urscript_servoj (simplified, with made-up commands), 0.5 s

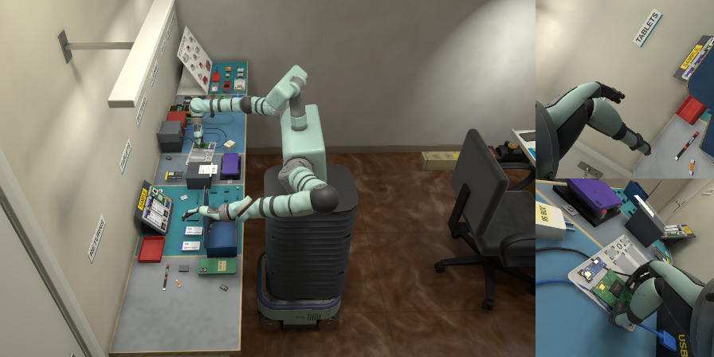R joints 49 56 -32 46 137 -107 -61, 515 -420 8, -6 0 -100, 9 100 -1, 20, tips 13 16 90, 14 61 91, 5 37 62. L joints 64 132 -73 141 4 -23 111, 425 395 274, 56 5 -83, -82 17 -55, 81, tips 13 10 103, 18 -89 104, 3 -89 105. Torso joints 244. Base. Camera 186 1482 1450, -1 -75 -66, -100 1 0
right: servoj([0.8529, 0.9752, -0.5594, 0.8021, 2.3893, -1.8654, -1.0718])
right: rq_move(191)
right: set_thumb([0.013, 0.016, 0.090])
right: set_index([0.014, 0.061, 0.091])
right: set_middle([0.005, 0.037, 0.062])
left: servoj([1.1240, 2.3002, -1.2810, 2.4535, 0.0698, -0.4038, 1.9442])
left: rq_move(0)
left: set_thumb([0.013, 0.010, 0.103])
left: set_index([0.018, -0.089, 0.104])
left: set_middle([0.003, -0.089, 0.105])
set_torso([0.244])
set_base([0.000, 0.000, 0.0000])

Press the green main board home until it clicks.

right: servoj([0.8115, 0.9600, -0.5299, 0.8103, 2.3441, -1.7907, -1.1547])
right: rq_move(192)
right: set_thumb([0.013, 0.017, 0.090])
right: set_index([0.013, 0.063, 0.091])
right: set_middle([0.005, 0.036, 0.062])
left: servoj([1.1119, 2.2911, -1.2653, 2.4492, 0.0864, -0.4101, 1.9353])
set_base([0.000, 0.000, 0.0001])
